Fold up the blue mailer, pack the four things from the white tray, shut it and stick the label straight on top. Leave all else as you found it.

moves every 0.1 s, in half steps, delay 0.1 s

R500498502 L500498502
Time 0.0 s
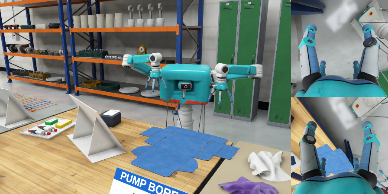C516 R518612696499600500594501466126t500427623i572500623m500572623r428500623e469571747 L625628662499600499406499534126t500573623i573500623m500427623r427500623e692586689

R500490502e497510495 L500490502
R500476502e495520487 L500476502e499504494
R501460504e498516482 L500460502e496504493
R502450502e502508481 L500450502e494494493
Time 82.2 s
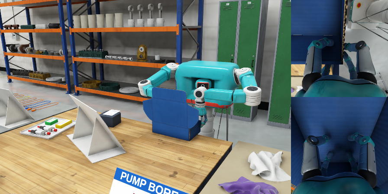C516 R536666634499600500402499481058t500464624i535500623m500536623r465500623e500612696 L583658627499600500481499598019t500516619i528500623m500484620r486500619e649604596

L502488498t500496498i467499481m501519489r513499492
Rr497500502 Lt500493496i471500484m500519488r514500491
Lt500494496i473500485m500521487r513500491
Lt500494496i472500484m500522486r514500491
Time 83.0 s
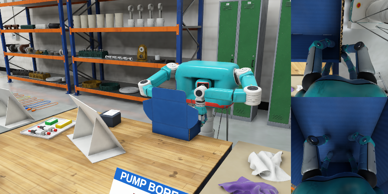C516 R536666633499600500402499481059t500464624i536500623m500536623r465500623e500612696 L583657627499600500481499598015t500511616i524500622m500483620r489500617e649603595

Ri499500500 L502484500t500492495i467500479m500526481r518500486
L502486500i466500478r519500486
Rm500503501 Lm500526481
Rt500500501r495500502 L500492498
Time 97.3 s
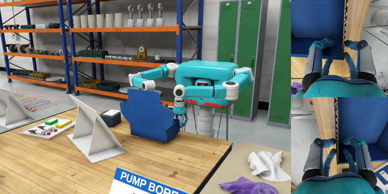C516 R505646648500600500402500483029t500479623i521500623m500522623r479500623e482598717 L549647616500600501483499598036t500525623i525500623m500476623r476500623e622595607

R502448502 L500440502
R500476502e498482500 L500472500
Rm500499500 Li501500500
hold
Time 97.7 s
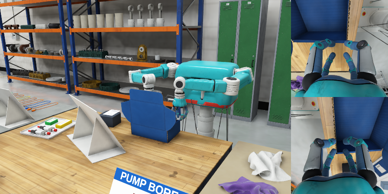C516 R505640648500600500401500483030t500479623i521500623m500522623r479500623e482594717 L549640616500600500483500598036t500525623i523500623m500476623r476500623e621591607

hold
R502490500 L509492502
R502460500 L542460504i501500500
R502424500 L576426503
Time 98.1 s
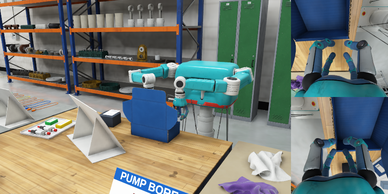C516 R505638648500600500402500483029t500479623i521500623m500521623r479500623e482594716 L551638616500600501483499599036t500525623i524500623m500476623r476500623e622591606

R502406502500500502500 L595410503
R500406502e505440495 L597410505e579446466
R498408502e507428496 L595412503e585432475
R500414502e510426500 L595410503e583422485
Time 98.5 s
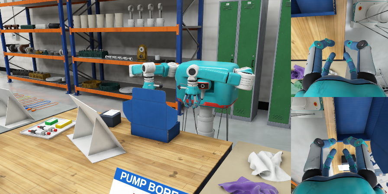C516 R505619648500600500402500483029t500479623i521500623m500521623r479500623e483584715 L571620616499600500483500599036t500525623i525500623m500476623r476500623e638582598

R502446502e508452500 L595410505e584428493
R500478502 L595410505e588426502
L595410505e590430510
L595410505e587442515
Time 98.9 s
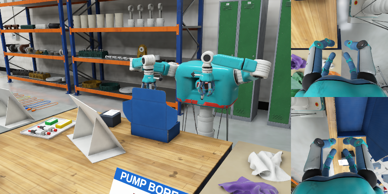C516 R505610648500600500401500483029t500479623i521500623m500521623r479500623e484573715 L592601617499600500483500599036t500525623i525500623m500476623r476500623e657566596

R502498502 L595410503e588446523
L595410503e585452527
L595410505e585454536
L593410505e579460539
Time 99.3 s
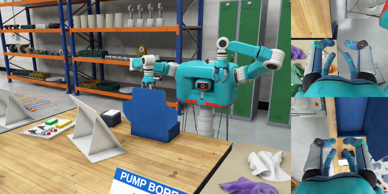C516 R505610648500600500401500483029t500479623i521500623m500521623r479500623e484573715 L612582618500600500483500599036t500525623i525500623m500476623r476500623e677554601

L595410503500498498500e576466542
L586416503e565474540
L554448503e538486525
L519482502
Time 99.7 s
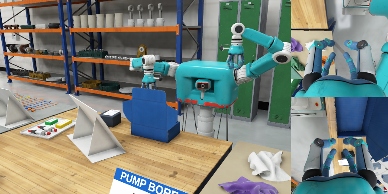C516 R505610648500600500401500483029t500479623i521500623m500521623r479500623e484573715 L632563619500600500482500598036t500525623i525500623m500476623r476500623e695545611

hold
L498498500500500500500
L500498502
Re503480504
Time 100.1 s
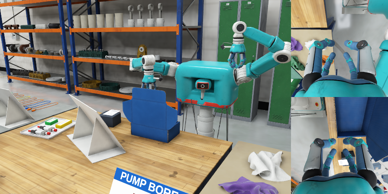C516 R505610648500600500401500483029t500479623i521500623m500521623r479500623e484573715 L632563618500600500482500598036t500525623i525500623m500476623r476500623e695545611

Re506460509
Re508456509
Re510454508
R500498502500498500500e514452507
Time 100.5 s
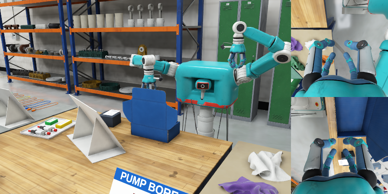C516 R505610648500600500401500483029t500479623i521500623m500521623r479500623e485567717 L632563618500600500482500598036t500525623i525500623m500476623r476500623e695545611

Re515456505
Re517458503
Re519456502
hold
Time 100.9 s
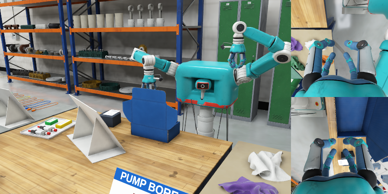C516 R505610648500600500402500482029t500479623i521500623m500521623r479500623e489557718 L632563618500600500482500598036t500525623i525500623m500476623r476500623e695545611

Re506486501
hold
hold
hold
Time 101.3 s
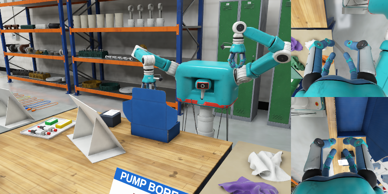C516 R505610648500600500402500482029t500479623i521500623m500521623r479500623e491552718 L632563618500600500482500598036t500525623i525500623m500476623r476500623e695545611

B500500498
B500500491
B500500481
B500500471
R501496504 B500499462
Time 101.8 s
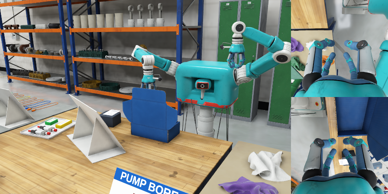C516 R503610650500600500401500484029t500479623i521500623m500521623r479500623e491552721 L630563618500600500485500599036t500525623i525500623m500476623r476500623e693545609

R498498502500502500500 B500497455
L498498498 B500496448
R500498502 L498498500 B500495441
B500493436
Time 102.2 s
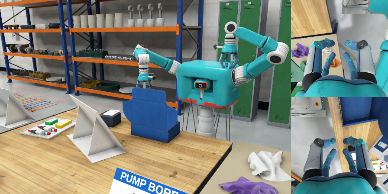C516 R496610665500600500400500498029t500479623i521500623m500521623r479500623e493552737 L617563616500600500498500600036t500525623i525500623m500476623r476500623e678545599

R500496502 B500491432
B500489428
R500498502 L500498502 B501486424
B502484422
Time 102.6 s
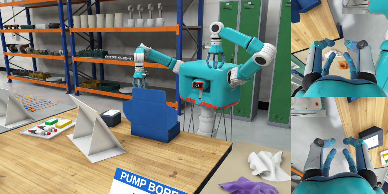C516 R489610690500600500402500519029t500479623i521500623m500521623r479500623e501552761 L598563617500600500518500598036t500525623i525500623m500476623r476500623e654545587

B502481422
B503478423
B504475426
B504473431
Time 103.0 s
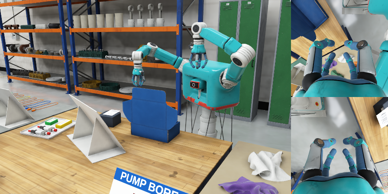C516 R487610720500600500410500543029t500479623i521500623m500521623r479500623e516552786 L574563623500600500542500591036t500525623i525500623m500476623r476500623e621545580

B504471437
B504469443
B503466451
B502464456
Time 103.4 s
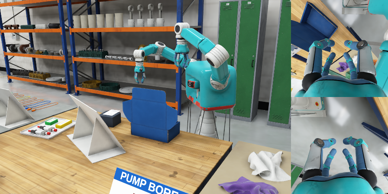C516 R490610748500600500422500562029t500479623i521500623m500521623r479500623e533552805 L553563633500600500562500579036t500525623i525500623m500476623r476500623e589545581

B501462461
B501460469
B501459473
B501457482
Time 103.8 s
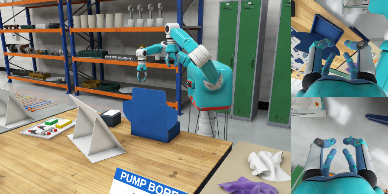C516 R495610764500600500431500573029t500479623i521500623m500521623r479500623e546552815 L540563641500600500572500569036t500525623i525500623m500476623r476500623e569545585

R500498498 L502498500 B500456493
hold
B503455502
B511455501
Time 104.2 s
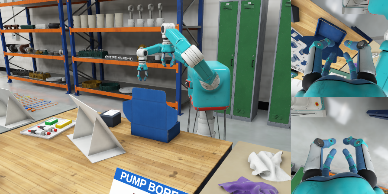C516 R496610768500600500435500576029t500479623i521500623m500521623r479500623e549552817 L536563644500600500575500566036t500525623i525500623m500476623r476500623e562545586

B521455513
B530456519
R497498496 B539457521
R502496500500498500500 L504496499 B546458522
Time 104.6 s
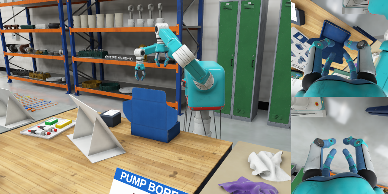C516 R488610774500600500437500578029t500479623i521500623m500521623r479500623e543552820 L524563648500600500577500563036t500525623i525500623m500476623r476500623e548545589

B552459522
B558460523
B563461523
R500498500 B566463523
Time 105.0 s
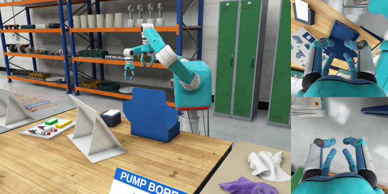C516 R465610776500600500437500577029t500479623i521500623m500521623r479500623e520552822 L501563650500600500578500563036t500525623i525500623m500476623r476500623e525545592

B567464523
B566465524
B564466524
B561467524
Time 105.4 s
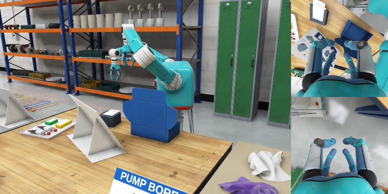C516 R436610779500600500437500577029t500479623i521500623m500521623r479500623e491552825 L472563653500600500578500563036t500525623i525500623m500476623r476500623e496545595

B556468524
B549469524
B542470524
B534470524
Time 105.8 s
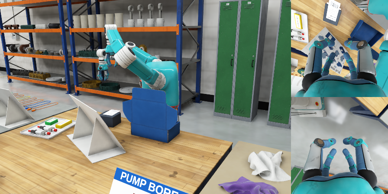C516 R411610781500600500437500577029t500479623i521500623m500521623r479500623e466552828 L447563656500600500578500563036t500525623i525500623m500476623r476500623e471545597

R504496499 B524471524
B514471525
L508496498
B501471529
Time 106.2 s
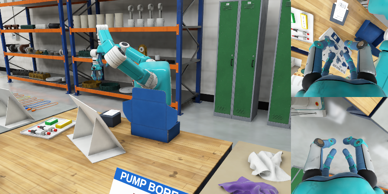C516 R400610783500600500437500577029t500479623i521500623m500521623r479500623e455552829 L436563657500600500578500563036t500525623i525500623m500476623r476500623e460545598

B499472520
B498473523
B497474528
L504498497 B497475529
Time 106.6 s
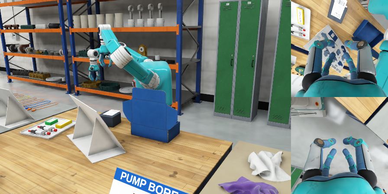C516 R395610774500600500431500572029t500479623i521500623m500521623r479500623e446552825 L441563652500600500572500569036t500525623i525500623m500476623r476500623e470545595

R502496498 B498477532
B498478542
B498479553
L503498495 B498481556
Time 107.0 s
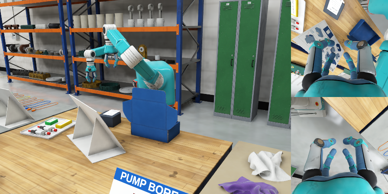C516 R391610761500600500423500564029t500479623i521500623m500521623r479500623e436552817 L450563645500600500564500577036t500525623i525500623m500476623r476500623e485545592

R502498500 B498483559
B499485565
R500498498 B499487570
B499489576
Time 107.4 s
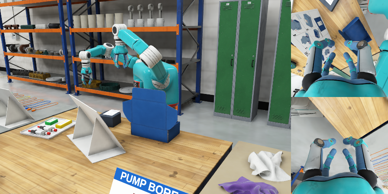C516 R387610739500600500413500549029t500479623i521500623m500521623r479500623e420553803 L466563636500600500549500587036t500525623i525500623m500476623r476500623e510545590

L504496501 B501492577
B501495578
B502497584
L504498499 B503499584
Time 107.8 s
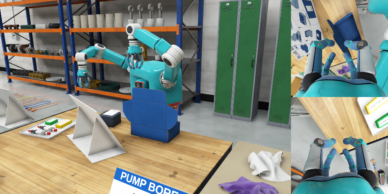C516 R386610711500600500404500528029t500479623i521500623m500521623r479500623e405552781 L488563629500600500528500596036t500525623i525500623m500476623r476500623e541545594

B503502583
R500498500 B503505584
B502507582
R502498500 L502498498 B502510577
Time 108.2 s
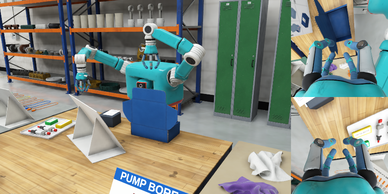C516 R392610680500600500400500503029t500479623i521500623m500521623r479500623e393553752 L511563626500600500503500600036t500525623i525500623m500476623r476500623e571545605

B502513573
B502515568
L498498500 B501518562
B500520557
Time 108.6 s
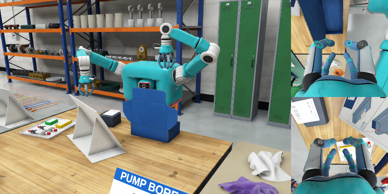C516 R405610653500600500402500479029t500479623i521500623m500521623r479500623e388553723 L533563628500600500479500598036t500525623i525500623m500476623r476500623e596545622

B499523553
B499525552
B500526551
L502498500 B501528545
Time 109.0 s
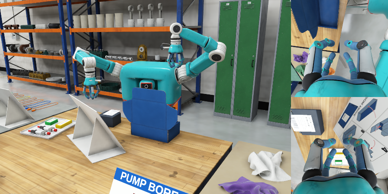C516 R416610637500600500407500464029t500479623i521500623m500521623r479500623e389553703 L547563632500600500464500593036t500525623i525500623m500476623r476500623e610545637

B502529537
B502531530
B503532524
R501496504 B504533518
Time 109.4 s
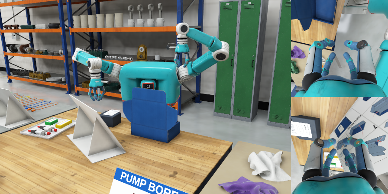C516 R425610627500600500411500454029t500479623i521500623m500521623r479500623e391553690 L556563637500600500454500589036t500525623i525500623m500476623r476500623e618545648

L500498500
hold
R497496505
hold
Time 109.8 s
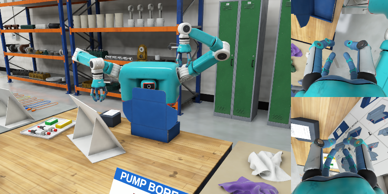C516 R429610624500600500413500451029t500479623i521500623m500521623r479500623e392552686 L558563638500600500451500587036t500525623i525500623m500476623r476500623e620545652

hold
hold
hold
hold
